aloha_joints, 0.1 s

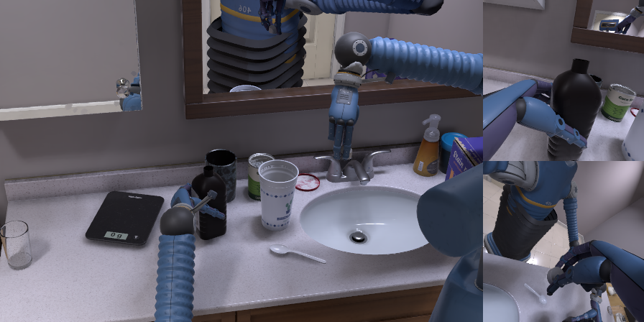R joints -38 109 66 116 146 -87 -63, 483 -347 327, 0 0 -100, -35 94 0, 32, tips 15 18 145, 24 67 143, 5 64 142, -9 36 58. L joints 56 10 -46 91 53 -50 54, 798 -222 89, -11 -81 -57, -96 24 -15, 77, tips 14 5 145, 23 -87 142, 6 -88 142, -11 -89 138. Torso joints 309. Camera -158 965 1239, 49 -68 -55, -81 -59 2
[0.970, 0.182, -0.795, 1.586, 0.917, -0.871, 0.942, 0.67, 0.014, 0.005, 0.145, 0.023, -0.087, 0.142, 0.006, -0.088, 0.142, -0.011, -0.089, 0.138, -0.662, 1.896, 1.156, 2.029, 2.540, -1.514, -1.099, 0.28, 0.015, 0.018, 0.145, 0.024, 0.067, 0.143, 0.005, 0.064, 0.142, -0.009, 0.036, 0.058, 0.309]

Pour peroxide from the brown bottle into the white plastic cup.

[0.978, 0.181, -0.792, 1.590, 0.916, -0.882, 0.949, 0.53, 0.015, -0.019, 0.148, 0.022, -0.071, 0.140, 0.006, -0.079, 0.140, -0.010, -0.084, 0.137, -0.662, 1.896, 1.156, 2.029, 2.540, -1.514, -1.099, 0.15, 0.016, 0.039, 0.144, 0.022, 0.055, 0.139, 0.006, 0.055, 0.138, -0.009, 0.036, 0.058, 0.309]
